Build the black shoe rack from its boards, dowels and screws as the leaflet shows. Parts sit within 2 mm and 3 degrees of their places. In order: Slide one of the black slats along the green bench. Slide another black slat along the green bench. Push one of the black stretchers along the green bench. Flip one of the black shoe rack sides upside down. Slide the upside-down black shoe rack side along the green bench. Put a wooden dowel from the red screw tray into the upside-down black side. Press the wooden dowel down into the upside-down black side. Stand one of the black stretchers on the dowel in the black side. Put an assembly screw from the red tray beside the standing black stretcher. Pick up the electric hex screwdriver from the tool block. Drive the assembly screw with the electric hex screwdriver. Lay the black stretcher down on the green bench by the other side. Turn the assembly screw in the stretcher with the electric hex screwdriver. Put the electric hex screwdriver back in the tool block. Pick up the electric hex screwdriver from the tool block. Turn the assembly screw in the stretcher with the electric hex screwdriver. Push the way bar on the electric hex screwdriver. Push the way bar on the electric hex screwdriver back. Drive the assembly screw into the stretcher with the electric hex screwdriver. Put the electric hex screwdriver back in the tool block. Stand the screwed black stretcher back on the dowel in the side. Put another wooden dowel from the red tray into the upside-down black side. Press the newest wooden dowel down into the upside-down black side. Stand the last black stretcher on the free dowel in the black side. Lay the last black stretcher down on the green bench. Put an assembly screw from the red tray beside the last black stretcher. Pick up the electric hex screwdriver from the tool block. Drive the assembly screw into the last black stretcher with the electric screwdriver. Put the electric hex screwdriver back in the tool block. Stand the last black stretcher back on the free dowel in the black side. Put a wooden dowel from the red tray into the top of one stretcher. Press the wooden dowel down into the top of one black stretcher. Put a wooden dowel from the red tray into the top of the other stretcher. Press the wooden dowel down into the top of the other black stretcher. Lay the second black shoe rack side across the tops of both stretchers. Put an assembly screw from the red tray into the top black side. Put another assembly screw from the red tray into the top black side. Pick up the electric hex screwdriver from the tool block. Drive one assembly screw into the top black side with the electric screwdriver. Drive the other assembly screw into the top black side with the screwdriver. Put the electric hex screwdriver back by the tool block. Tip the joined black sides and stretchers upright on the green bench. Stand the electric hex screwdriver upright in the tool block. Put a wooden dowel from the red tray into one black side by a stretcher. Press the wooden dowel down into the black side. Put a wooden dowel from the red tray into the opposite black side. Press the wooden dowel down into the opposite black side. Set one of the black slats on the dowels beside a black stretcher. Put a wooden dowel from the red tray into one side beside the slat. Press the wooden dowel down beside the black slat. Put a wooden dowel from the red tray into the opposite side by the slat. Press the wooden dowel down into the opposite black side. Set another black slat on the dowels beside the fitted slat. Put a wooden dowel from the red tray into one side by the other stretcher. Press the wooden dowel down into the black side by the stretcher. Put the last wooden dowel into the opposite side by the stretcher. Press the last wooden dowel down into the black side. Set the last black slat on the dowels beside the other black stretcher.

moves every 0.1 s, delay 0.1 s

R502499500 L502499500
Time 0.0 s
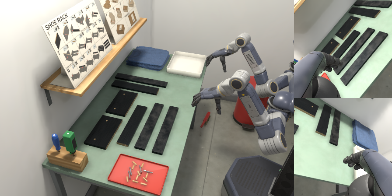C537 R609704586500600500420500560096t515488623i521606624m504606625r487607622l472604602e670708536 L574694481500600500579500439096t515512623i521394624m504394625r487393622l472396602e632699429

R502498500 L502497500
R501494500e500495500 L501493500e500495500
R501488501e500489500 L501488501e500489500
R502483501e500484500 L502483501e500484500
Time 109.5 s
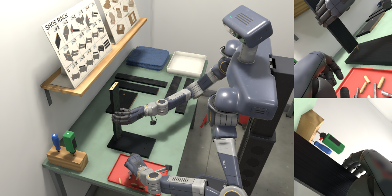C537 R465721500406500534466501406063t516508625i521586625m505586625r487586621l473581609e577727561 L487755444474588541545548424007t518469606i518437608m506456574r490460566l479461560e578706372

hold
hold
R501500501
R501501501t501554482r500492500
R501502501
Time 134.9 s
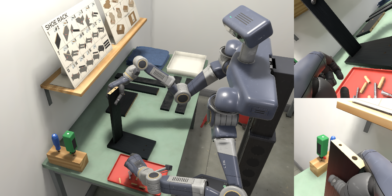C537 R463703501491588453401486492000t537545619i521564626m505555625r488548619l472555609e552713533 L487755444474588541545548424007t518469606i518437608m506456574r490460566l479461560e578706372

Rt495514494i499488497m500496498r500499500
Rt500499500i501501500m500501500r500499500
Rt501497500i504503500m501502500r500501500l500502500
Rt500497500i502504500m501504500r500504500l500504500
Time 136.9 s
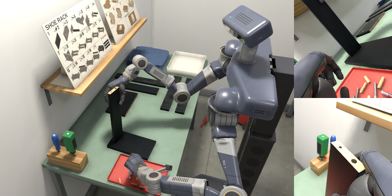C537 R463701501493588453401488493040t515519624i521574626m505574625r487574621l473577609e550711533 L487755444474588541545548424007t518469606i518437608m506456574r490460566l479461560e578706372

R501486496501514495500
R501486496502515495500
R501488495502514495500
R501490496502513495500
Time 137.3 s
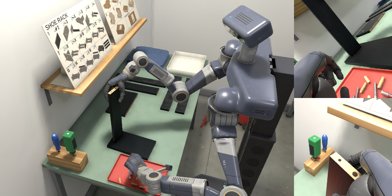C537 R462696499491590457401495512040t515519624i521574626m505574625r487574621l473577609e548707530 L487755444474588541545548424007t518469606i518437608m506456574r490460566l479461560e578706372

R501492497502511496500
R502494498501508497500
R502496499500504498500
hold
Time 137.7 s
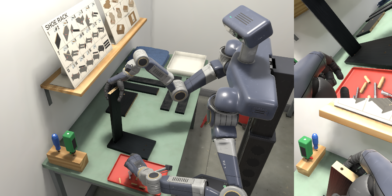C537 R462693498489591461404501528040t515519624i521574626m505574625r487574621l473577609e545703526 L487755444474588541545548424007t518469606i518437608m506456574r490460566l479461560e578706372

hold
Rt500505500i500494500m499495500r500496500l500496500
hold
Rt500505500i500494500m500495500r500496500l500496500
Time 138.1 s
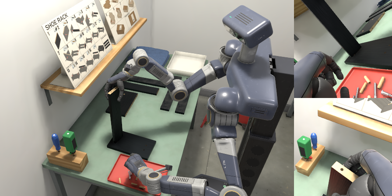C537 R462692498490591461404502529035t515521624i521571626m504572625r487572621l473575609e545702526 L487755444474588541545548424007t518469606i518437608m506456574r490460566l479461560e578706372

Rt500504500i500494500m500495500r500496500l500496500
Rt500504500i500494500m500495500r500496500l500496500
Rt500504500i500499500m500495500r500496500l500495500
Rt500505500m500495500r500496500l500495500
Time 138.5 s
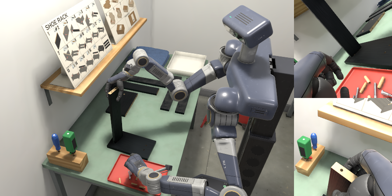C537 R462692498490591461404502529024t515527625i521566626m504565625r487567621l473570609e545702526 L487755444474588541545548424007t518469606i518437608m506456574r490460566l479461560e578706372

R502499501t500505500m500495500r500496500l500495500
Rt500505500m500494500r500496500l500494500
Rt500505500m500500499r500496500l500494500
Rt499505500m500500499r500496500l500494500
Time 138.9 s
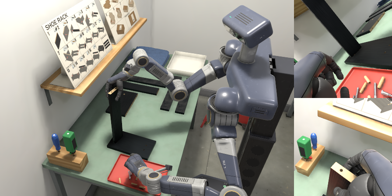C537 R462692498490591461404502529016t516532625i521567626m504561626r487563621l472563609e545702526 L487755444474588541545548424007t518469606i518437608m506456574r490460566l479461560e578706372

Rt499505500r500496500l500494500
Rt500501500i500498500
Rt502515494i500489497m500494498l500502500
Rt504533483i499479493m501489496
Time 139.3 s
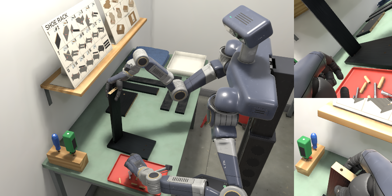C537 R462692498490591461404502529014t515535625i521567626m504563626r487558621l472556610e545702526 L487755444474588541545548424007t518469606i518437608m506456574r490460566l479461560e578706372

Rt507547469i499471487m501484493
Rt507545470
Ri500470487m501483492r501493497l500499500
hold
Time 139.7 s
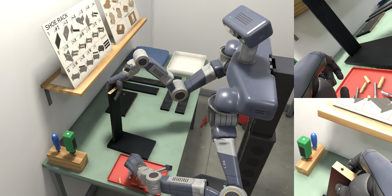C537 R462692498490591461404502529009t516539623i517565625m504562625r487558621l472560610e545702526 L487755444474588541545548424007t518469606i518437608m506456574r490460566l479461560e578706372

hold
R502501501500499500500
R502503500500498500500
R502504500500494499500
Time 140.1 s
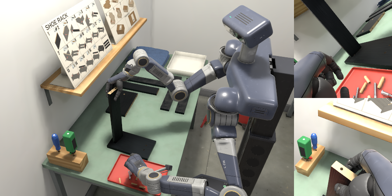C537 R462693498489591461404501528009t517539623i520565625m505561625r487557621l472559610e545703526 L487755444474588541545548424007t518469606i518437608m506456574r490460566l479461560e578706372

R503504500500491499500
R503504500500490499500t504544470i500471487r501496499
R503504500500490499500
R504504500500491498500
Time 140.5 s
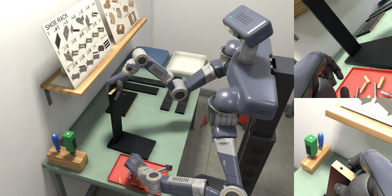C537 R463693498494591460401500516009t518539623i521565625m505561625r488556621l472559610e545703528 L487755444474588541545548424007t518469606i518437608m506456574r490460566l479461560e578706372

R503504499500492498500
R502504500500495499500
hold
hold
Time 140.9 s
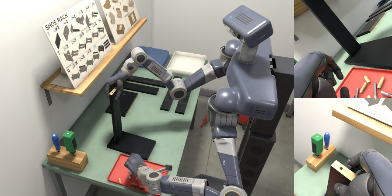C537 R463693498497591459400500507009t518539623i521565625m505561625r488556621l472559610e544702529 L487755444474588541545548424007t518469606i518437608m506456574r490460566l479461560e578706372

hold
R504503503498500499500t503544471
R505502508497500500500
R508500516494501501500
R511499524491502502500
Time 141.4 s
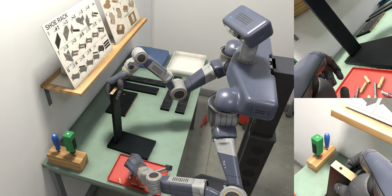C537 R464693499496590457400500508009t518539624i521565625m505561625r488556621l472559610e545703529 L487755444474588541545548425007t518469606i518437608m506456574r490460566l479461560e578706372

R514500532488502503500
R515502536486502503500
R516504537484502503500
R516505536484502504500t502544471r500495498
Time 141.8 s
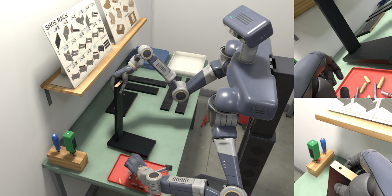C537 R468691510490581443401495511009t518538624i521565625m505561625r488557621l472559610e550710534 L487755444474588541545548424007t518469606i518437608m506456574r490460566l479461560e578706372

R516507536485502504500
R516508536485502503500
R516510535485502503500
R515510532485501504500
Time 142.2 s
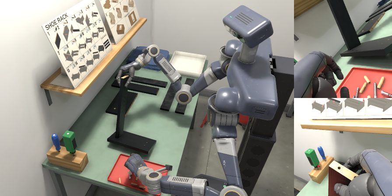C537 R475692525482566427402491516009t517538624i522564625m505561625r488557621l472559610e557718538 L487755444474588541545548424007t518469606i518437608m506456574r490460566l479461560e578706372

R512509526488501503500
R509508519491501502500
R506505510494500501500
hold
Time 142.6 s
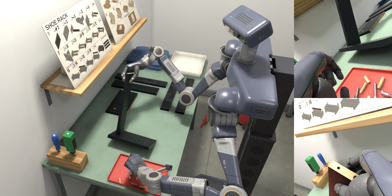C537 R479694536477551417403488519009t517538624i521564625m505561625r487557621l472559610e563723540 L487755444474588541545548424007t518469606i518437608m506456574r490460566l479461560e578706372

hold
hold
R503502503t500539477i499476490m500486494r501495498
R505504507500500500500t498532483i499480493m499488495r501496499
R507508514500501501500t496525489i498484495m499491496r501497499
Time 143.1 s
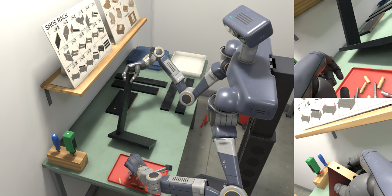C537 R480695538477550416403488519009t517538624i522564625m505561625r488557621l472559610e563724540 L487755444474588541545548424007t518469606i518437608m506456574r490460566l479461560e578706372

R510511520500501501500t495521491i497487496r500498499
R513516525501501501500t495518493i499488496m501492497r500498499
R514519528501502502500t495516494i500489497
R514522529501502501500t495514494i500490497m501493497r500498499
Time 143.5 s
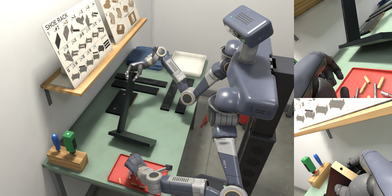C537 R483698546475550417403486521010t516537624i521565626m504561625r488558621l472559610e566725543 L487755444474588541545548424007t518469606i518437608m506456574r490460566l479461560e578706372

R513524528502502501500t495513495m500493497
R513523528502502502500i500492498
R514524526502502502500t496513495m500494497r500499500
R513525525502502501500
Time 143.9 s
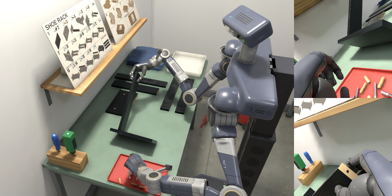C537 R488708559471551419404483524011t514536624i522564625m504561625r487558621l472559610e571728545 L487755444474588541545548424007t518469606i518437608m506456574r490460566l479461560e578706372

R512526524502503501500i499493498
R512528523502503501500t498513496r501498499
R511528522502503501500t499512496r501497499
R510529520502503501500
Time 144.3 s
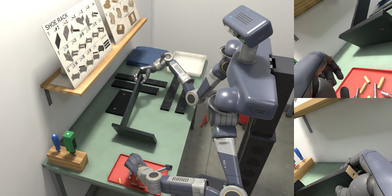C537 R493720570466552422406481528011t513536624i521564625m504561625r487559622l472559610e576731546 L487755444474588541545548424007t518469606i518437608m506456574r490460566l479461560e578706372

R510530519501503501500m500495498r500498499
R509532517501503501500t500513496
R509532516502503501500
R508533514502503500500
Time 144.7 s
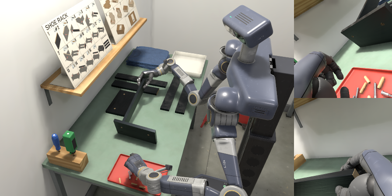C537 R497733578462553424407479532012t513536624i521564625m504561625r488558621l472559610e579732547 L487755444474588541545548424007t518469606i518437608m506456574r490460566l479461560e578706372

R507534513501504500500
R506534511501503500500t501513496i500494499
R505534508501503500500
R504530505
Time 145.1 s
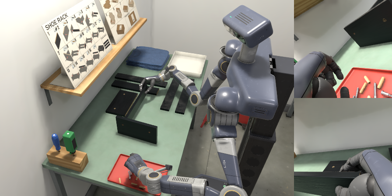C537 R500749584459554426409479536012t513535624i521563625m503561625r488559621l472559610e582733548 L487755444474588541545548424007t518469606i518437608m506456574r490460566l479461560e578706372

R503525503501501500500
R501516501t502513496
R501509499
R501506499
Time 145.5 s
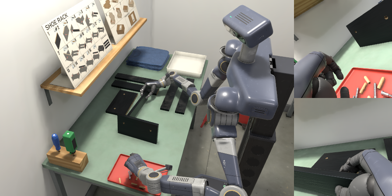C537 R500759586457554427410478537012t514536624i522564625m504561625r488559621l472559610e583733548 L487755444474588541545548424007t518469606i518437608m506456574r490460566l479461560e578706372

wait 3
Rt500517494i499491497m501493497r500497499
Rt502532485i499482493m501489495r500495498
Rt505545471i498474488m501484492r501493497
Rt505545471i498474488
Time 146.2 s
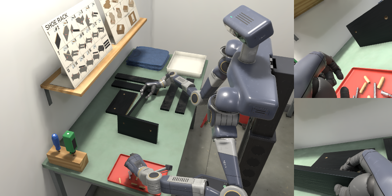C537 R501760586457554428410478537009t517538624i523563625m504561625r487559621l472559610e583733549 L487755444474588541545548424007t518469606i518437608m506456574r490460566l479461560e577706372

Rm501484492r501493497
Ri496473488
hold
Rm500483492 L502501501498503499500
L503502502496507497500
L504503502495511495500
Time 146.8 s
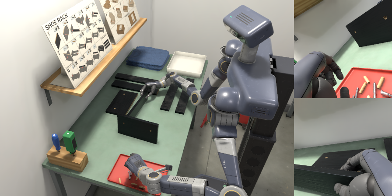C537 R501760586457554428410477537009t517539623i521564625m505561625r488559621l472559610e583733549 L487755444476588540544547423007t518469606i518437608m506456574r490460566l479461560e577706372

L506503503494514494500
L506503503493515494500e468482493
L506504504492516493500
L507505504492516493500
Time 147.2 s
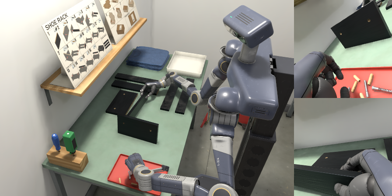C537 R501760586457554428410477537009t517539623i521564625m504561625r488559621l472559610e583733549 L490757445491593535531536412007t518469606i518437608m506456574r490460566l479461560e565699369

L507505504492515493500
Rt503543472i499472487 L507504504493515494500
L507504504493516494500e467487508
L507505504492516493500e465486510
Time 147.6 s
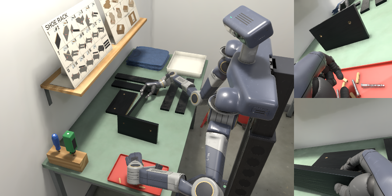C537 R501760586457554428410477537009t517539623i521564625m504561625r488559621l472559610e583734549 L493759446508597524512523403007t518469606i518437608m506456574r490460566l479461560e551694369

L507505505492516493500e466489513
L507505505492515493500e469492515
L507504504492515493500e470492517
L508505505493516493500e471493519
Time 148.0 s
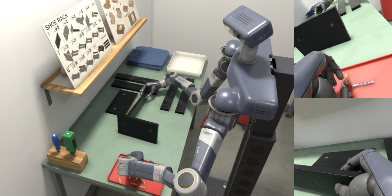C537 R500760586457554428410477537009t517539623i520564625m504561625r488559621l472559610e583733549 L497762447522597509490511401007t518469606i518437608m506456574r490460566l479461560e536689375

L507505505493516494500
L506505504493514495500
L506504504494512495500
L505503503495509496500
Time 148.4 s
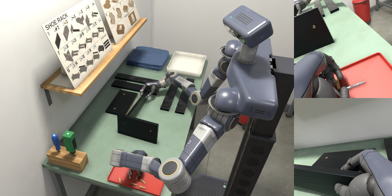C537 R500760586457554428410477537009t517539623i520564625m504561625r488559621l472559610e583733549 L500764449531595492468503405007t518469606i518437608m506456574r490460566l479461560e525686383

L504501502497505498500
Rt503543473m501483491r501492497 L502500501499502499500
hold
hold
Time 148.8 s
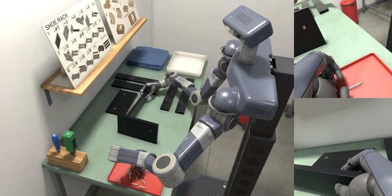C537 R501760586457554428410477537009t517539623i520564625m505561625r488559621l472559610e583733548 L501765449534593485459500409007t518469606i518437608m506456574r490460566l479461560e521686388

hold
L501503500
L501507500
L500511499499499500500
L500513499
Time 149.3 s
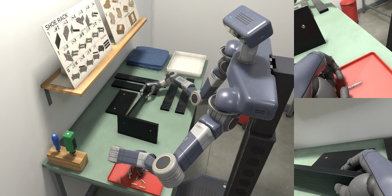C537 R501760586457554428410477537009t517539623i520564625m506561625r488559621l472559610e583733548 L501767449534593485459500409007t518469606i518437608m506456574r490460566l479461560e521687388

L501512500500499500500e499505504
L501510500e499503503
Rt502542473m499482491 L501506500
L501503501
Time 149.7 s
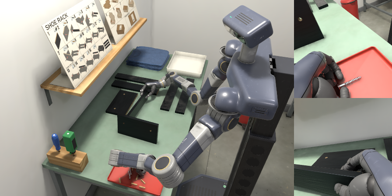C537 R501760586457554428410477537009t517539623i520564625m506561625r488559621l472559610e583733548 L501772449535593485461500408007t518469606i518437608m506456574r490460566l479461560e520690390

hold
L500501500
Lt499500501
hold
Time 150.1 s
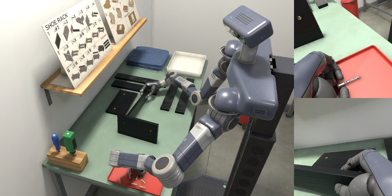C537 R500760586457554428410477537009t516539623i520564625m503561625r488559621l472559610e583734548 L501772449535593485461500408007t518469606i518438607m506456574r490460566l479461560e520690390

hold
Lt499499501i500501501
Lt499495500i500505500
Rt501542474r501492496 L501500500
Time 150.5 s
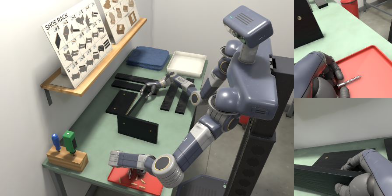C537 R500760586457554428410477537009t516539623i520564625m503561625r488559621l472559610e583734549 L501772449535593485461500408006t518468606i518438608m506456574r490460566l479461560e520690390

Li500505500
Li501505500
Li501505500
L501499501t500504500i501505500
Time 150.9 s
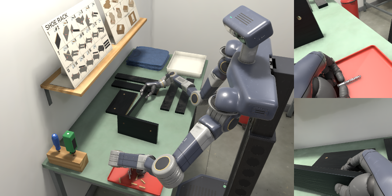C537 R500760586457554428410477537009t516539623i520564625m503561625r488559621l472559610e583734549 L501772449535593485461500408000t517463606i519443608m506456574r490460566l479461560e520690390

Lt500502500i500500499
L500500500t501498499i500501499m500500499r500500499l500500499
Lt500495498i500503498m500500497r500500497l500500497
Lt500498499i500502499
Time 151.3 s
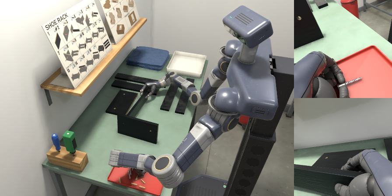C537 R500760586457554428410477537009t516539623i520564625m503561625r488559621l472559610e583734549 L501772449535593485461500408000t518465606i519446607m506456574r490460566l479461560e520690390

Lt500499500m500500497r500500497
Lm500500497r500500497l500500498
Lt500498500i500501500m500500497r500499498l500499498
hold
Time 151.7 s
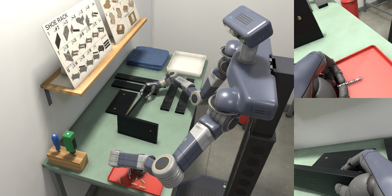C537 R500760586457554428410477537009t516539623i520564625m503561625r488559621l472559610e583734549 L501772449535593485461500408000t518464606i519447607m506456570r490460562l479461557e520690390

hold
hold
L501501500
hold
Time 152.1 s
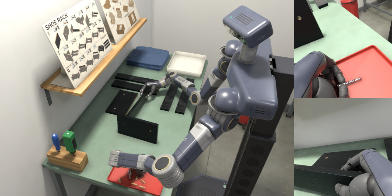C537 R500760586457554428410477537009t516539623i520564625m503561625r488559621l472559610e583734549 L501772449535593485461500408000t517464606i519447607m506456568r490459561l479460555e520690390

Lt500498499i500503499m500500499
Rt500541474 Lt500497499r499499499l500500499
Lm500500498
Lt501496498i501504498m500500498r500499498l500499498
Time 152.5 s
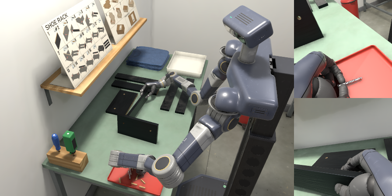C537 R500760586457554428410477537009t516539623i520564625m503561625r488559621l472559610e583734549 L501772449535593485461500408000t518463606i519447607m506456568r490459560l478460555e520690390

Lm500500497r500499497l501499498
L501500500t501495498i501505498l501499498
L501498500t500492496i501508495m500499498
L501496500t501489495i502510494l500500499
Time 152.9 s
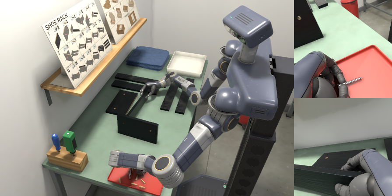C537 R500760586457554428410477537009t516538623i520564625m503561625r488559621l472559610e583734549 L501772449535593485461500408000t518463606i519447608m506456565r490458558l479459553e520690390

R501504499 L500491501500499500500t501493497i502507496m500499499r500499499
L500486501t500496498i501504497m500500499l500500499
L498485504501496501500m500500499r500499499
L494488510501492501500t500496498
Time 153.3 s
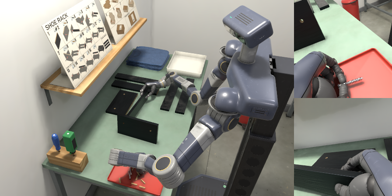C537 R500760586457554428410477537009t516538623i520564625m503561625r488559621l472559610e583734549 L501769449535593485461500408000t518463606i520447608m506455563r490457557l478459552e521689388

L491491515502488501500
L488492519503484501500e502499497
L487493520503482502500
L487494521502482502500t501495498i501505497
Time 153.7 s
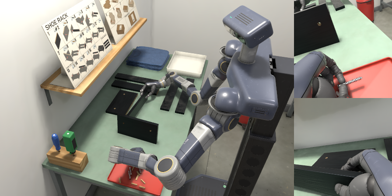C537 R500760586457554428410477537009t516538623i520564625m503561625r488559621l472559610e583734549 L497765455535594494478502402000t517463606i519447608m506455563r490457556l478459551e522688387

L487494521503482502500t501496498
L487493521503482502500
L487494521503482502500t501495498i501506497
L488494521503483503500t501496498i501505497e502499498
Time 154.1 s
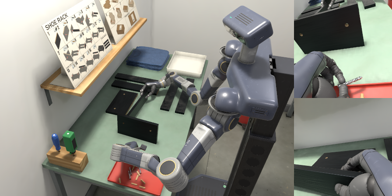C537 R500760586457554428410477537009t516538623i520564625m503561625r488559621l472559610e583734548 L491762465532594507505506400000t518463606i519447608m506455563r490457556l478459551e524689385

L488494521503483503500t500496498
L487494521503482502500t500495497
L488494521503482502500t500495498
L488494521502482502500t501494497i501506496
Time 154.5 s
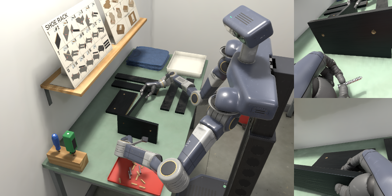C537 R500760586457554428410477537009t516539623i520564625m503561625r488559621l472559610e583733549 L485759474526595519531510406000t518463606i519447608m506455563r490457556l478459551e525689384

L488494522502482502500t501493497i502507496e490486504
L488494522503482503500t501496498i501504497e485480508
L487494521503482503500t501495497i501506496e479471514
L488494522503482502500t501493496i500507495
